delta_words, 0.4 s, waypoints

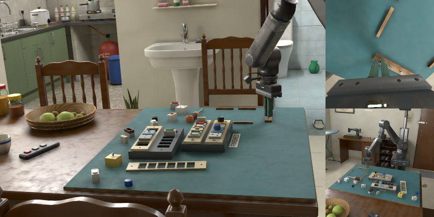R 376 530 1768, -1 100 0, -35 0 94, 8. Base. Camera 573, -2 26 96, 100 7 0

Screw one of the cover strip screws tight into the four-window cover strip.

R left 1 up 5 tipaway 0 close 8 B500500500
